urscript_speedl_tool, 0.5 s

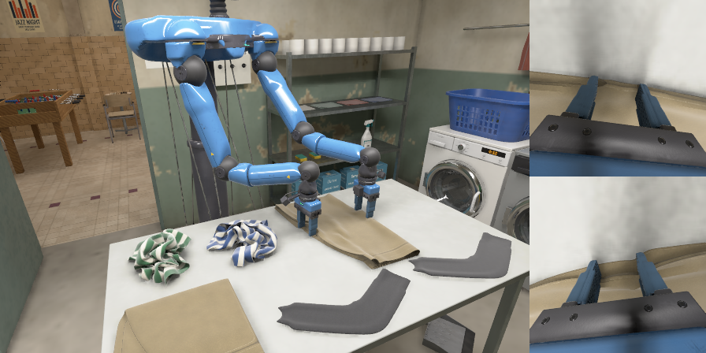R 134 619 963, 0 100 0, -52 -1 86, 54. L 372 611 1065, 0 100 0, 39 0 -92, 57. Base. Camera 1476, -1 39 92, 100 3 0

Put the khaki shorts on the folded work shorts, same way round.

speedl(in_tool([0.001, 0.001, 0.008, 0.01, 0.01, 0.00]), a=5) # right
rq_move(107) # right
speedl(in_tool([0.000, 0.001, 0.014, 0.00, 0.00, 0.00]), a=5) # left
rq_move(109) # left
set_base([0.000, 0.000, 0.000])
